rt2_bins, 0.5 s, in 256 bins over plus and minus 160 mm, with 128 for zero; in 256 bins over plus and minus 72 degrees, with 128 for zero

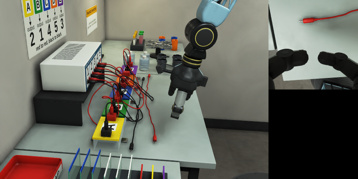R 446 419 110, 19 5 -98, 23 -97 -1, 15, tips 0 -21 158, 30 125 157, 0 18 160, -30 125 157. Base. Camera 214 1235 550, 39 -83 -39, -90 -44 2

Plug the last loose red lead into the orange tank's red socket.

0 155 142 123 124 153 48 230 128 128 128 128 128 128 128 128 128 128 128 128 128 128 128
